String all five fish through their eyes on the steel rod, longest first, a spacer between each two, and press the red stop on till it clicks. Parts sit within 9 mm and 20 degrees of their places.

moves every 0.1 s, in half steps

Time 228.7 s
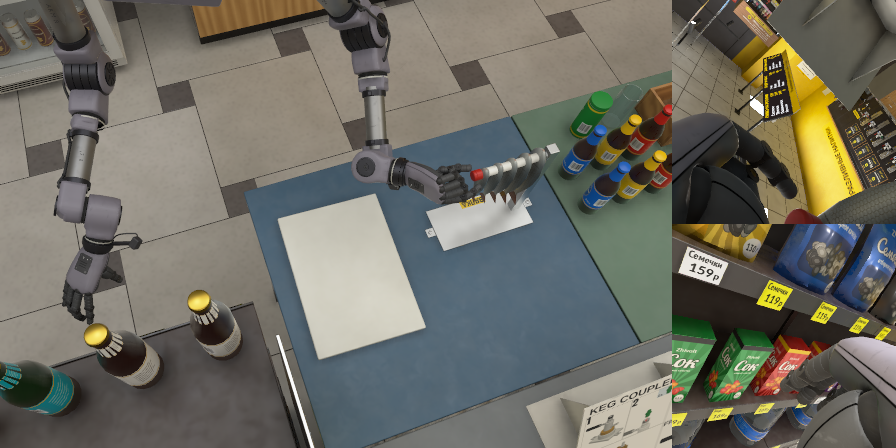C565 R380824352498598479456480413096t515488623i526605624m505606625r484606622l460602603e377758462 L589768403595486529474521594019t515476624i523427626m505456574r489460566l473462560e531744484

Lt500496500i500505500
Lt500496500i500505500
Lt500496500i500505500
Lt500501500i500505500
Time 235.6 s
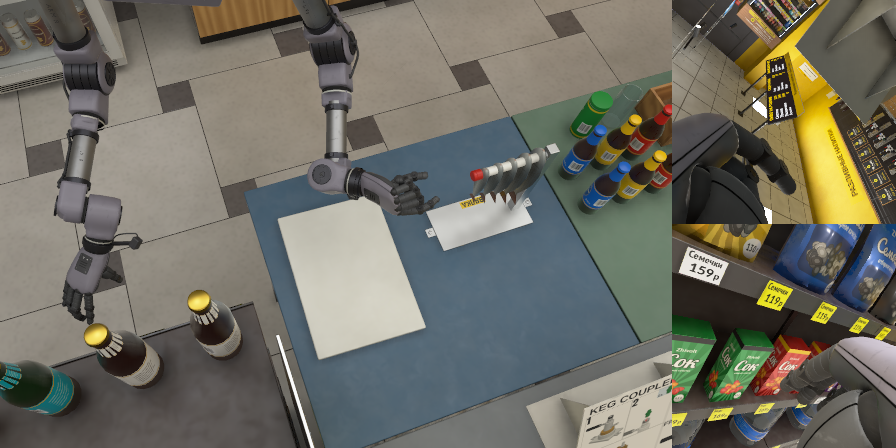C565 R380824352498598479456480413096t515488623i526605624m505606625r484606622l460602603e377758462 L564766395595486529474521594030t515484624i523422626m505456574r489460566l473463559e514753481

hold
hold
hold
hold
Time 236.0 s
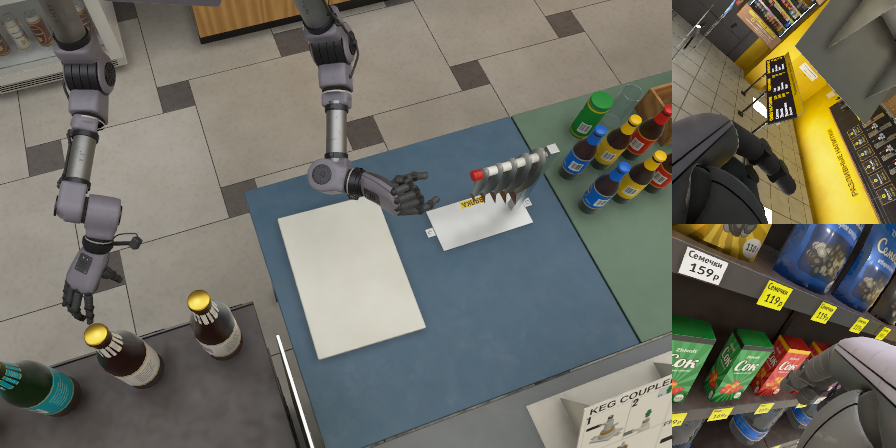C565 R380824352498598479456480413096t515488623i526605624m505606625r484606622l460602603e377758462 L564766395595486529474521594030t515484624i523422626m505456574r489460566l473463559e514753481

hold
hold
hold
hold
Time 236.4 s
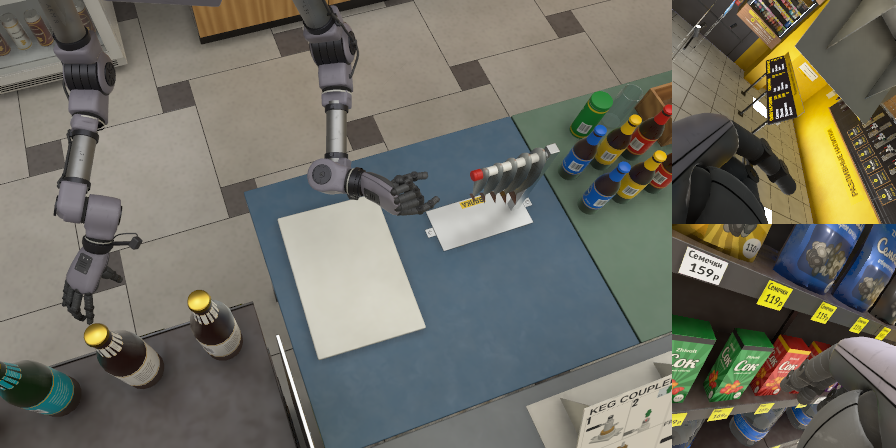C565 R380824352498598479456480413096t515488623i526605624m505606625r484606622l460602603e377758462 L564766395595486529474521594030t515484624i523422626m505456574r489460566l473463559e514753481

done
